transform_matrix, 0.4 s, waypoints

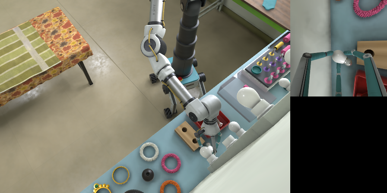R 790 -225 54, 48 0 -88, -86 22 -47, 40, tips 0 -27 199, 22 13 199, -22 13 199. Base. Camera 973 -588 1194, -46 12 -88, 32 95 -4
matrix: -0.194 -0.856 0.478 0.790 -0.976 0.219 -0.004 -0.225 -0.102 -0.467 -0.878 0.054; gripper: 0.040; thumb: 0.000 -0.027 0.199; index: 0.022 0.013 0.199; middle: -0.022 0.013 0.199
base: 0.000 0.000 0.000

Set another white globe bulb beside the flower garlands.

matrix: 0.110 -0.883 0.456 0.663 -0.991 -0.062 0.119 -0.330 -0.076 -0.465 -0.882 0.121; gripper: 0.025; thumb: 0.000 -0.018 0.197; index: 0.009 0.006 0.195; middle: -0.009 0.006 0.195
